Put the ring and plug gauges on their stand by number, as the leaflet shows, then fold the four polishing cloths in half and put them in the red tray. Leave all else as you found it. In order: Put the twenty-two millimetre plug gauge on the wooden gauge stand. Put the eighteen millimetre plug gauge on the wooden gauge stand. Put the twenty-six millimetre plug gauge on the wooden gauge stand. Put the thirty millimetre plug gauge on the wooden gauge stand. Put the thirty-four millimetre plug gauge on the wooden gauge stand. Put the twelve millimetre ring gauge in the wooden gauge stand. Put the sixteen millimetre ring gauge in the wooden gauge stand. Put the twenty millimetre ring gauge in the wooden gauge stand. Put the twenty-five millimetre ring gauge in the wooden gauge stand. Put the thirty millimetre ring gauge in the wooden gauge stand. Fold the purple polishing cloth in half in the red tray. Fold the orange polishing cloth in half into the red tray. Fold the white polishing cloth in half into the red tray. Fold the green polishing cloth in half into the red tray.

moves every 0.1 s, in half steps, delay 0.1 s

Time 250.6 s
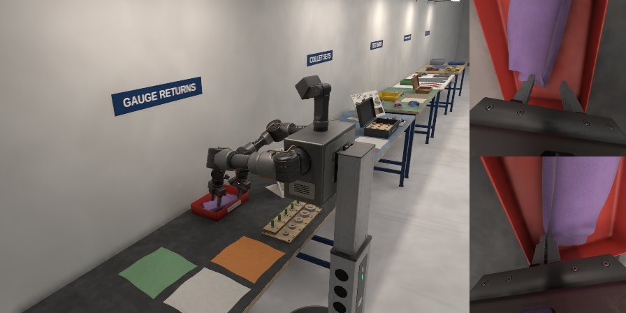C520 R491738720486598510421483559002e551634724 L457729689485597519559524423050e471636621

L496534506500500500500
L496530506
L496526506
L496522504
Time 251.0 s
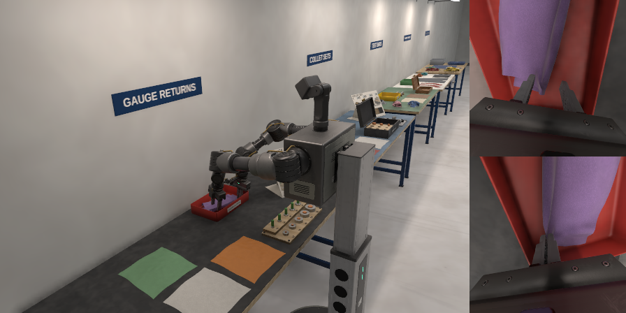C520 R491738720486598510421483559002e551634724 L457736691486597519558524422050e474641623

L496516502
L498510501
hold
hold
